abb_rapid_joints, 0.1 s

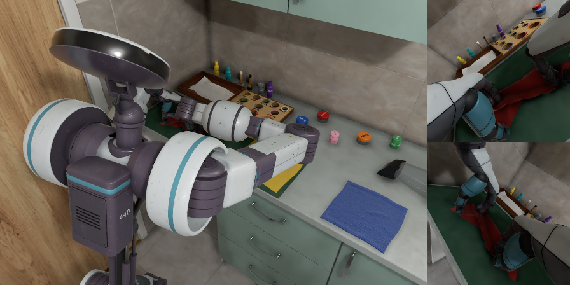R joints 88 21 -89 114 -149 85 -98, 611 136 25, 2 2 -100, 98 19 2, 0, tips 21 43 155, 30 62 155, 5 63 155. L joints 40 26 -4 112 33 -96 -3, 672 290 29, -9 6 -99, -94 32 10, 62, tips 21 -17 154, 30 -99 154, 5 -99 154. Torso joints 503. Base. Camera -395 -490 1004, 66 35 -66, 43 -90 -5
T_ROB_R: MoveAbsJ [88.3,21.5,-88.9,113.5,-148.9,84.8,-97.8], vmax, fine, tool0;
T_ROB_R: g_MoveTo 0.0;
T_ROB_R: Set_thumb [20.8,43.2,154.8];
T_ROB_R: Set_index [29.9,62.1,154.7];
T_ROB_R: Set_middle [5.4,63.0,155.2];
T_ROB_L: MoveAbsJ [39.6,26.2,-4.2,112.2,33.4,-96.0,-3.1], vmax, fine, tool0;
T_ROB_L: g_MoveTo 62.4;
T_ROB_L: Set_thumb [21.4,-16.6,153.6];
T_ROB_L: Set_index [29.7,-99.2,154.3];
T_ROB_L: Set_middle [5.5,-99.5,154.4];
Set_torso [502.9];
Set_base [0.0,0.0,0.0];

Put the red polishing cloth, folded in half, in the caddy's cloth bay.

T_ROB_R: MoveAbsJ [88.1,21.5,-89.1,113.4,-149.2,84.7,-97.7], vmax, fine, tool0;
T_ROB_R: Set_thumb [24.8,74.7,142.2];
T_ROB_R: Set_index [28.4,43.0,146.2];
T_ROB_R: Set_middle [6.9,52.5,149.7];
T_ROB_L: MoveAbsJ [39.8,26.3,-4.3,112.0,33.3,-96.1,-3.1], vmax, fine, tool0;
T_ROB_L: Set_thumb [22.0,-16.7,153.6];
T_ROB_L: Set_index [29.8,-100.3,154.9];
T_ROB_L: Set_middle [6.3,-99.0,154.4];
